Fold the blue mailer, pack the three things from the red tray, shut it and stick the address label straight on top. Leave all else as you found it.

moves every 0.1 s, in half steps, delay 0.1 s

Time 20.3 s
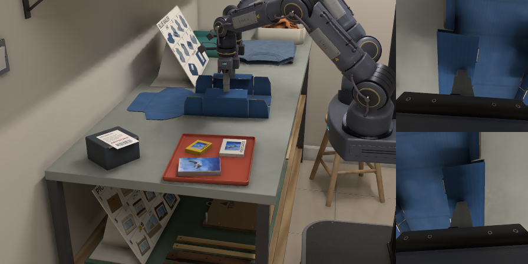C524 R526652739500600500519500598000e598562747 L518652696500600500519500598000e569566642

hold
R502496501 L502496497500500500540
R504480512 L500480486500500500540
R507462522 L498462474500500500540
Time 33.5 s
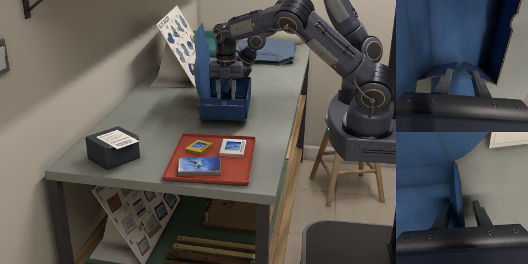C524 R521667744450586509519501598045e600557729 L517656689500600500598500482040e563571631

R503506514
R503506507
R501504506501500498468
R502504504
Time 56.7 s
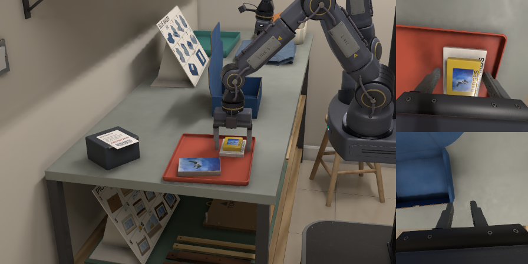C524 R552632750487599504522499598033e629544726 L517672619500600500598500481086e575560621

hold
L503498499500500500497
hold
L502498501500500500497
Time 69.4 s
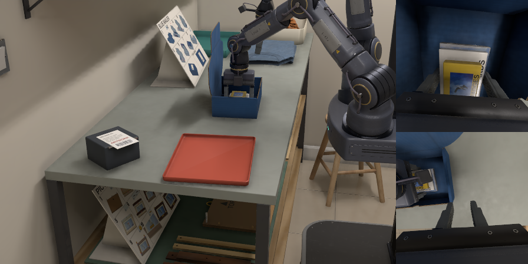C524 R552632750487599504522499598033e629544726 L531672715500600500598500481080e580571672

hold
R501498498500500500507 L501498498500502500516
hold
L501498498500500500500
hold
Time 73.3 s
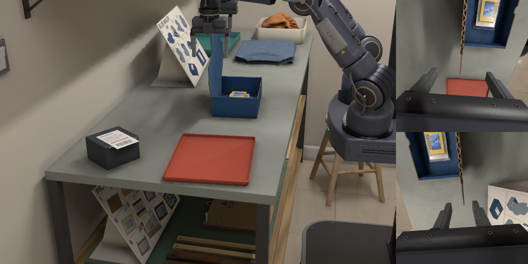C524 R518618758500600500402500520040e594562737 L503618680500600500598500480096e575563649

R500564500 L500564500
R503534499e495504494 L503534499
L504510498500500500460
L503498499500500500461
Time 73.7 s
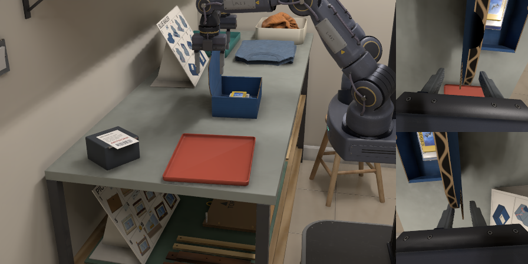C524 R518630759500600500402500519030e593563736 L503630680500600500598500481062e575563650

hold
hold
hold
hold
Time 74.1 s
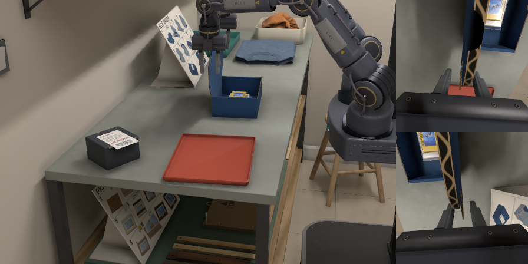C524 R518629759500600500402500519030e593563736 L503630681500600500598500481034e575564650

hold
R503500499499500502495 L501498498502500501495
hold
L504498498500500500495
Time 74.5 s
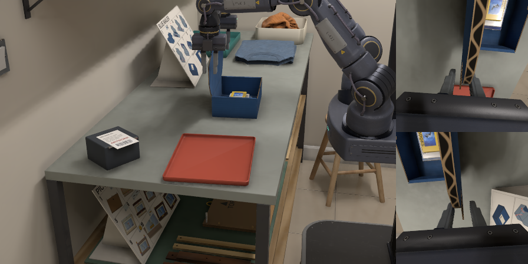C524 R518630759500600499402500519030e593563736 L503630680500600500598500481025e575563650

hold
R501498498500500500495 L503500499500500500495
hold
R503498499502500501495 L501500498500500500495
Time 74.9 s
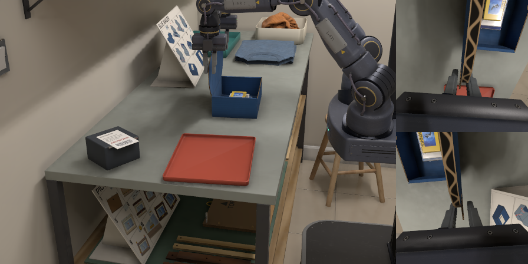C524 R518630759500600499402500519021e593563736 L503630680500600500598500481015e575563649

hold
R503498499500500500495 L503498499500500500497
hold
R501498498500500500497 L503498499500500500497
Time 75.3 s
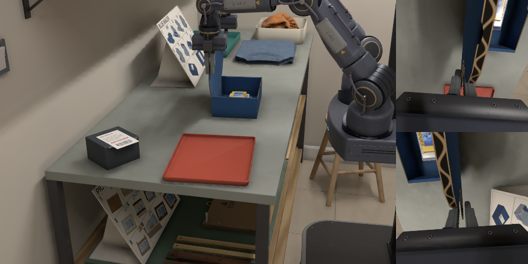C524 R518630759499600500402500519011e593563736 L503630680500600500598500481005e575563649

hold
R501498498500500500497
hold
R503498499500504500500 L504498498499496502500
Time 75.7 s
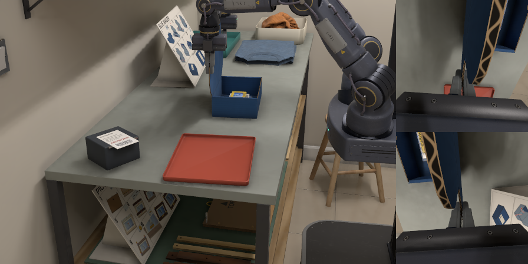C524 R518630758500600500402500519002e593563736 L503630680500600500598500481002e575563649

R514498497501524503500 L514498497501478503505
R525500493501546506500 L526498498501454506500
R535500488500566507505 L536500500503434507500
R538502480498580506500e539470468 L544500503504420508500
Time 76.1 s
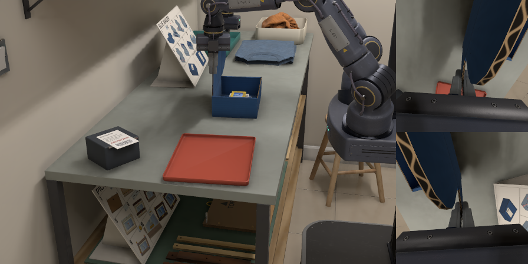C524 R521630758497600500409497541002e596560735 L506630680497600501600503504002e578561649

R538502473497588508500e539472461 L546502510505412506500
R537504467496594509500e539474457 L546504517507406507500e555478523
R532506461494596513500e541478455 L544506525510404510500e556482528
R527508460493592514500e539482454 L540508527512408511500e554486527
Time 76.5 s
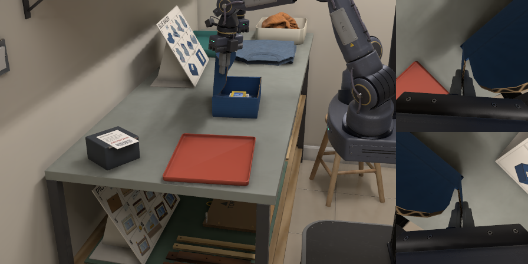C524 R529631752490600501453494588002e605554727 L515631682490600502576506564002e590554651

R523508460490584515500e538484456 L536508529514416512500e552488526
R519510462489578519500 L531512529517424514500e555488526
R520516470491558528500 L530516520519444522500
R525522478495538535500 L531524511517462531500
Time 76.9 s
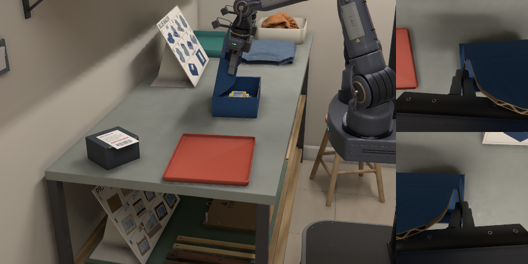C524 R533633744477597504512499599002e614550718 L522633688478597504526502596002e602551656

R530530484502518543500 L534532504515480542500
R531538490507506551500 L536542498512492550500
R529544493508500552500 L532546495509500550500
R523540494509500547500 L525544495507502546500
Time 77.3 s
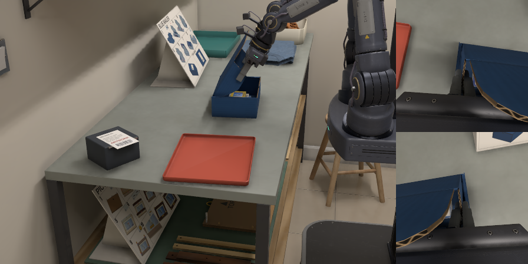C524 R539640741447584510523504597003e630545717 L529640689447584510514497599002e619548657

R515524496507500529500 L514528497505502528500
L506510499
L501502498500500500500
hold
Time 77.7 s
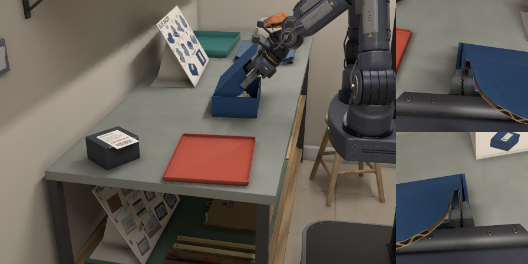C524 R541645741433573513523504597002e632544724 L531645688433573513515496599002e628551665

hold
L503502499500502500540
L503502499500502500540
L503502499500500500540
L502500501500500500540
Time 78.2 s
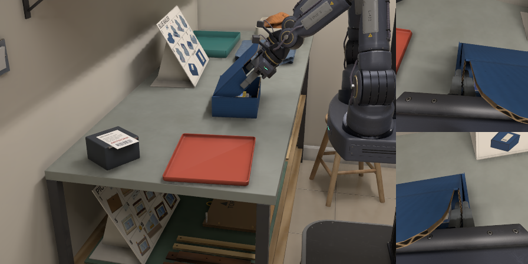C524 R541645741433573513523504597002e632544724 L531645688433573513515496599008e628551665

L500498500500500500540
L501498498500502500540
L503498499500502500540
L503498499500500500540
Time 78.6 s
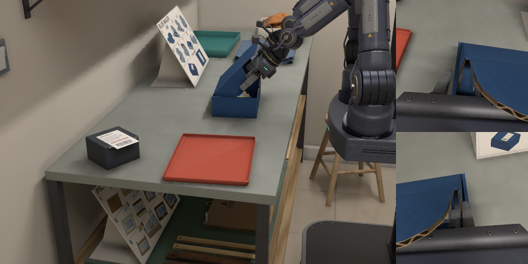C524 R541645741433573512523504597002e632544724 L531645688433573513515496599042e628551665

L501500498500500500538
L501500498
hold
hold
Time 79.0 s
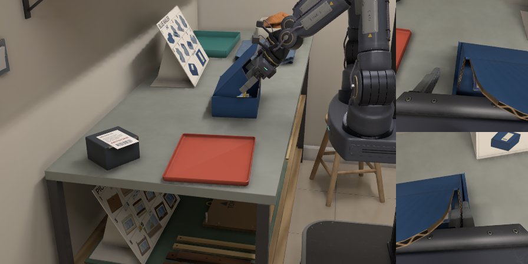C524 R541645741433573512523504597002e632544724 L531645688433573513516496599090e627551665

L501498498499502502500
L504496498493516503500
L507494497485534504500
L504494498480552508500
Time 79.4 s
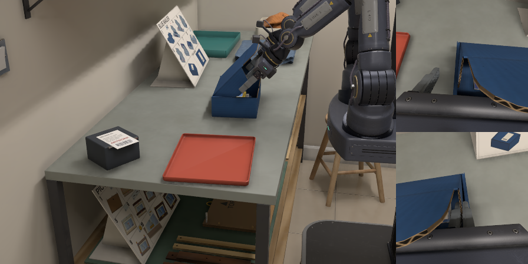C524 R541645741433573513523504597002e632544723 L531645688433573516523500597090e627550663

L503496499478568511500
L501500498480574515500
L499498502481576521500
L496494502481570524500
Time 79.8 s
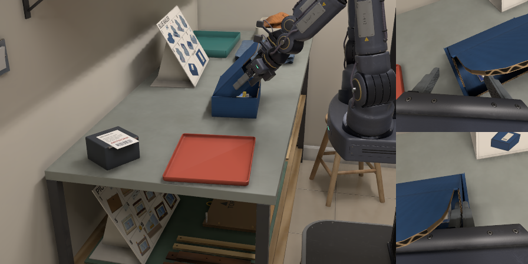C524 R541645741433573513523504597002e632544724 L531645688440571537566519573090e615545644

L495492504485562526500e443508413
L495494504486562527500e448514423
L493494507486568534500
L490492508486574541500
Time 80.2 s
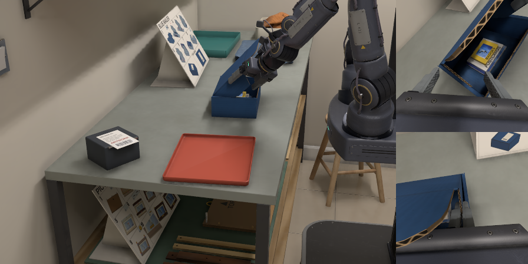C524 R541645741433573513523504597002e632544723 L530643690448565556586541532090e602546625

L492496509490574546500
L494498508495564543500
L499498504498540528500
hold
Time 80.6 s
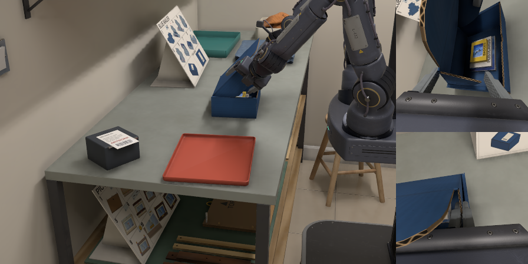C524 R541645741433573513523504597002e632544723 L528642691462555575573567488090e593550620

hold
hold
R502498501499500502540 L500500500500498500497
R502498501499500502540
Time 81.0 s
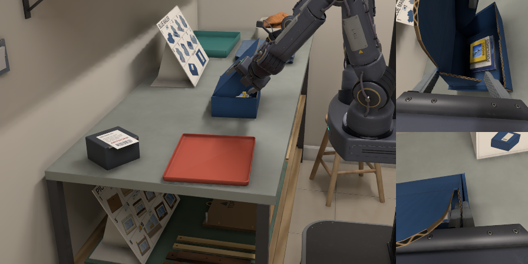C524 R541645741433573513523504597002e632544723 L528642691463554576572568486090e592550620

R502498501502500501540
R503498499502500501540
R501498498499500502540 L503498499500500500497
R503498499499500502540
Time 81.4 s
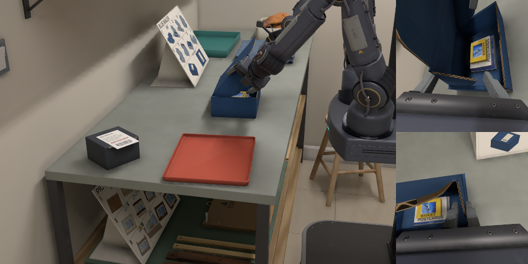C524 R541645741433573513522503597022e632544723 L528642692463554575572568487084e592550620

R502498501500500500540 L503500499500500500497
R503498499500500500540
R501500498500500500537 L503500499498500499497
R503500499
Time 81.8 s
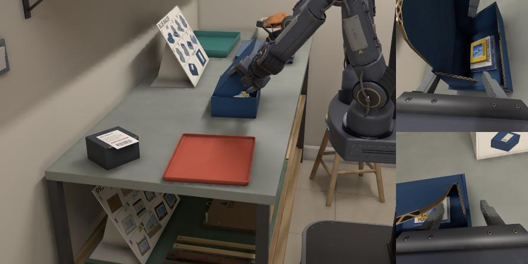C524 R541645741433573513523504597080e633544724 L528642691463554575572568487079e592550620

L502498501500500500497
hold
L503500499500500500497
hold
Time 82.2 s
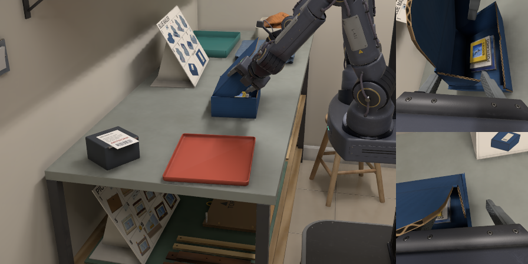C524 R541645741433573513522504597095e632544724 L528642692463554575572568486073e592550620

L503500499500500500497
hold
L503500499500500500497
hold
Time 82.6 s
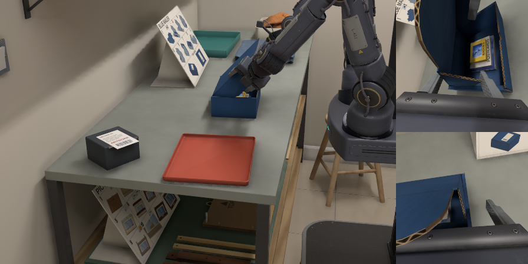C524 R541645741433573513522504597095e633544724 L528642692463554575572568486068e592550620

L503500499500500500496
hold
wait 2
R503496499
R520478499
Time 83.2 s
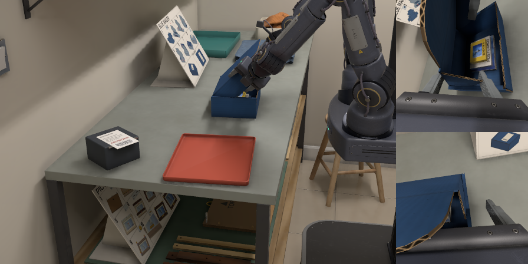C524 R541645741433573513522504597095e633544724 L528642692463554575572568486067e592550620

R542456499502498501500e568494471
R553446505504496501500e584496466
R548454540510488500500e574496505
R541470579517482497500e553498553
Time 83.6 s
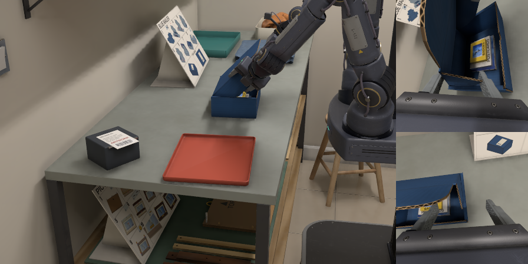C524 R549636742433573513520501598095e645543719 L528642691463554575572568487067e592550620

R533474597520476492500
R523470586522470486500
R504458551522462479500
R485446514521456469500
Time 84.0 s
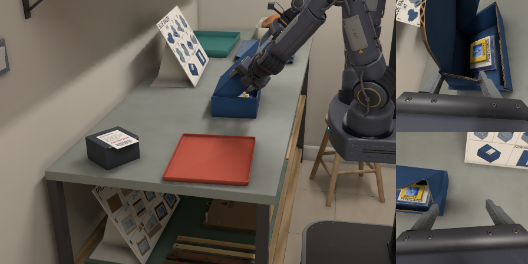C524 R555630760436576509499487599095e654543731 L528642691463554575572568487067e592550620

R477442494522454464500
R475440490522454464500
R476442489521454466500
R475444483519452465500e431502484
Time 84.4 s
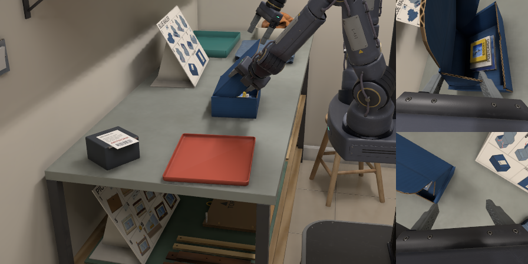C524 R550618759455589504461477589095e649543734 L528642691463554575572568487067e592550620

R470452465517452465500
R464466444514450469500
R461486422510450475500
R460500407505452479500
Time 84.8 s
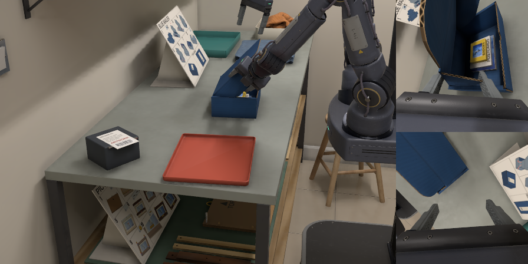C524 R542609750477597503427481565095e633544728 L528642691463554575572568486067e592550620

R459508397502456479500e427522450
R461510398502458482500e429528451
R459510397502458482500e430532457
R463512402501460484500e432536461
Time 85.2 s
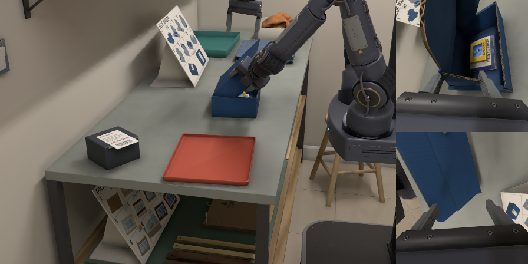C524 R533611729492600500407492537095e618548718 L528642691463554575572568487067e592550620

R488522429501472488500e464522471
R515532457499484494500e501504481
R530530482499494504500e529486493
R530528492502498511500
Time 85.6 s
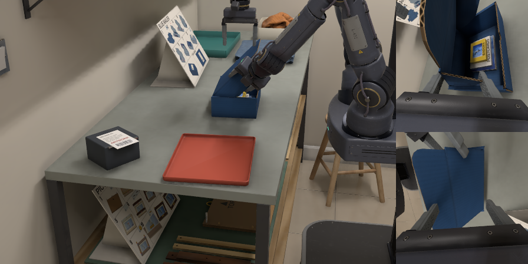C524 R532616715499600500402499519095e610553712 L528642691463554575572568486067e592550620

R524532497503500514500
R518538498503500514500
R516544499503500514500
R514546500503500514500
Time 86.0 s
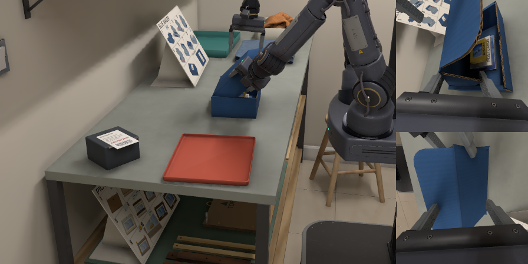C524 R536623714490599502402489519095e618549712 L528643691463554576571569486067e592550620

R503544502503500517500
R488538504504502519500
R474530506504502522500
R468522507505500525500 L502498501
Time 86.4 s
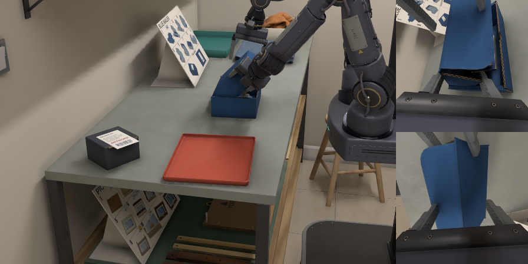C524 R535632714478597504404478518095e622548711 L528643691463554576571569486067e592550620

R464514510505500528500
R464506510504502529500e504502483
R464496510505502532500
R468488507506500533500 L504500501500502500500
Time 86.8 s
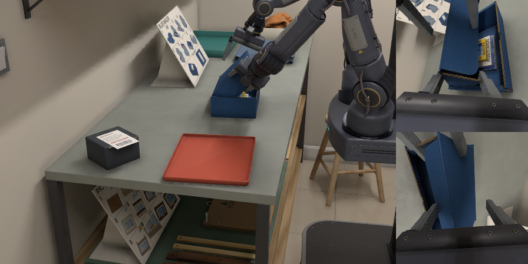C524 R528634716460592507410460518096e622548709 L527642691462554575572568487067e592550620

R474484506507500536500 L507500500
R479482505507500529500
R495496504501500496500
R509514501491502457500
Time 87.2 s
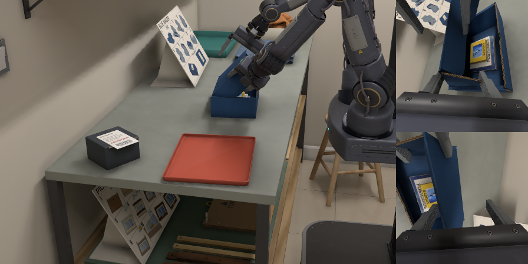C524 R523632717444582511419443515096e626548706 L527642691462554575572568488067e592550620

R514526500485502429500
R518530498484500414500e376554512
R522532496482500405500e353582516
R525532495481500404500e344606534
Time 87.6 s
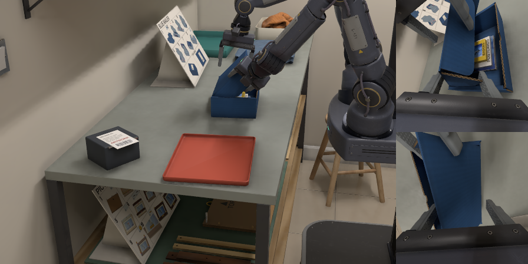C524 R526638716494600501402494519096e609554710 L527642691462554575572568487067e592550620

R520522499485500429500e385590533
R511510502493500468500
hold
hold
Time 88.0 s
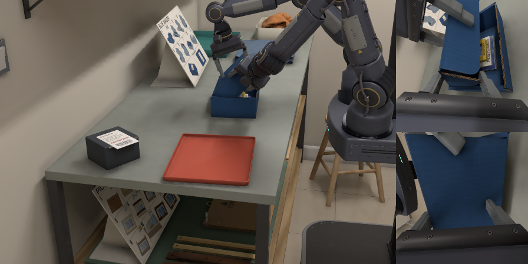C524 R529641715533594493407533518096e587569715 L527642691462554575572568487067e592550620

L503500502499502502521
hold
hold
L503500502498502499500
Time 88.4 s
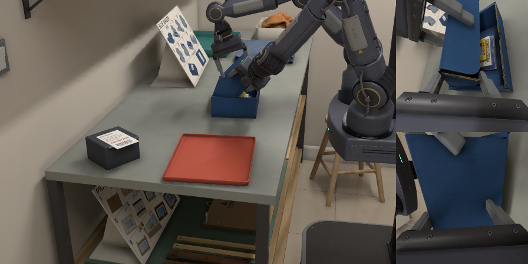C524 R529641715532594493407533518096e587569715 L528642691462554575572569487067e592550620

hold
hold
hold
R506502502500500500500 L507488486
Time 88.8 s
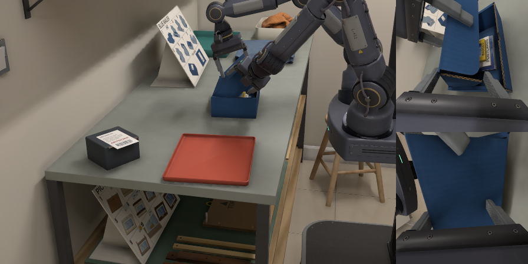C524 R529641715532594493407533518096e587569715 L528643691463554575572568486088e592550620

R506504502 L518474466
R506506502501500506500 L527462450
R509508501502500508500 L527460446
R509510501504500512500 L507454466497498493500
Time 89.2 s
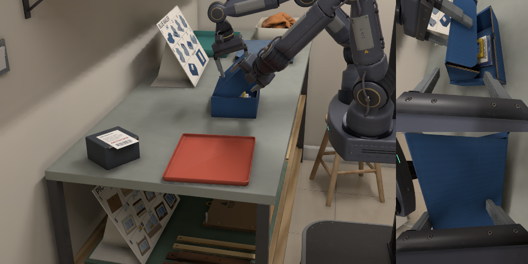C524 R529642715529595494406530518096e588568715 L531637684463554575572568486088e599548614

R512512501503502514500 L471452497491496484500e521492512
R512514501503502517500 L449454518487494477500e498492552
R512518501504500522500 L451474529480490469500e482494580
R512522501505500525500 L460496533473488465500e472500595
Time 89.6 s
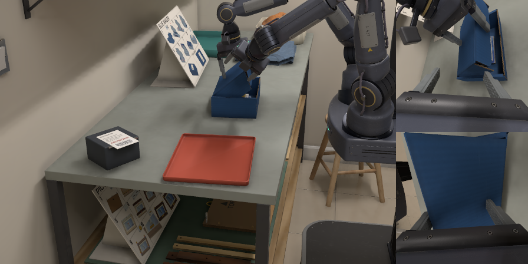C524 R531644715517598496403517519096e594563714 L525628683468564570580557484088e604546616

R512524501505500525500 L475512544472488464500
R512524501505500525500 L488522550472490464500
R510522500506500523500 L502526547475492469500
R510520500505500521500 L511526541479494474500
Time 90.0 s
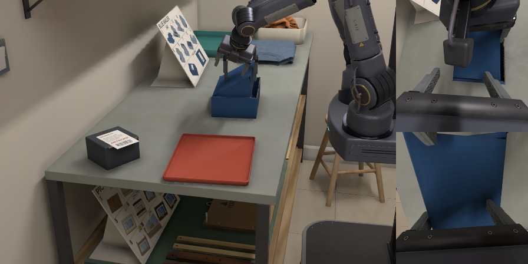C524 R532648715497600500402497518096e604556712 L520631692483583553593530481088e598548637

R507518500503500517500 L515526525487496484500
R507514500501500513500 L516528511492498490500
R507512500502502508500 L516530501
R507508500502502504500 L517534500
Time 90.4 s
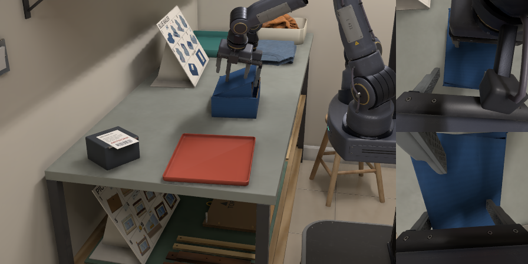C524 R533651715484599502403483518096e609553712 L523637697492589544597518481088e595551648

R520504499 L517538497
R529494496500500500500 L514540497
R531468494 L511540498
R525446503e539482510 L508538496
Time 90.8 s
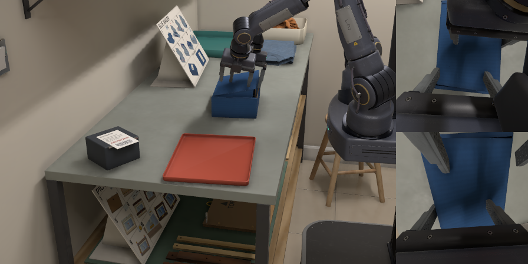C524 R537651714482598503404481518095e613552711 L525645697492589545597518482088e594552649

R523430530498504499500e542480524 L507534497
R518430556498512499500 L504530498
R518444563496528499500 L503520499
R517466553493544500500 L501502498
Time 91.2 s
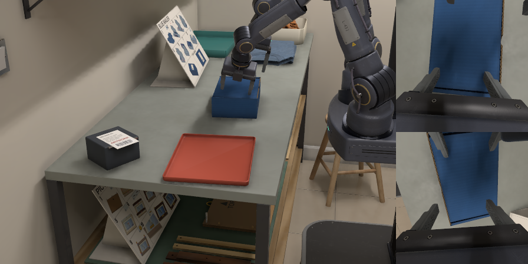C524 R541637722482598503405482525095e622547716 L526652696492589545597518482088e591553650

R517480546493552500500 L500466490
R516488537493552500500 L499432477498496499500
R516492530493550500500 L498420460498480496500
R516494530492552502500e502500489 L501432445496460492500
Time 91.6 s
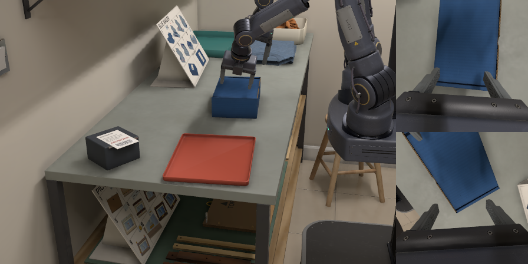C524 R544633731483599504421484559095e626546719 L526643693492590544597517484088e594551648

R515496532492552502500e501500488 L505458433495442487500e552482499
R514496529492550502500e500502490 L506480424493432485500e548490518
R516496530491550499500 L507490422491428484500e545498541
R516496530491552499500 L508490421491424484500e539504549
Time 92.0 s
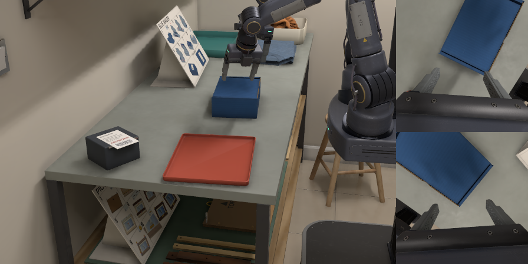C524 R547633738484599504449489585095e627546717 L526635678483592534596508527088e605547647

R516496530492552502500 L507490422491424484500
R514496529492550502500 L510490422492426483500
R514494529493550500500 L510492422492428483500
R513494531493550500500 L510492422490428483500e496530570
